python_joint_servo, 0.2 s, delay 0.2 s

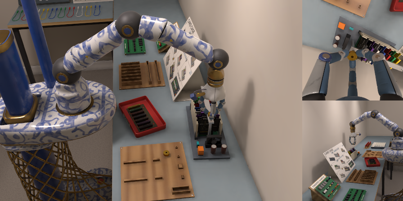R joints 14 47 -1 70 1 64 -94, 615 -141 169, -1 1 -100, 19 98 0, 20, tips 0 -19 146, 16 9 146, -15 8 145. Torso joints 576. Base. Camera 320 -1063 1003, 5 78 -63, 100 -9 -3
arm.servo_j([0.244, 0.815, -0.012, 1.226, 0.014, 1.110, -1.639])
arm.gripper.move(0.020)
arm.move_thumb(0.000, -0.019, 0.146)
arm.move_index(0.016, 0.009, 0.146)
arm.move_middle(-0.015, 0.008, 0.145)
torso.move(0.576)
base.move(0.000, 0.000, 0.000)

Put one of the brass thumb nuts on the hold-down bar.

arm.servo_j([0.235, 0.828, -0.009, 1.230, 0.010, 1.081, -1.636])
arm.gripper.move(0.005)
arm.move_thumb(0.000, -0.011, 0.143)
arm.move_index(0.007, 0.003, 0.141)
arm.move_middle(-0.008, 0.003, 0.141)
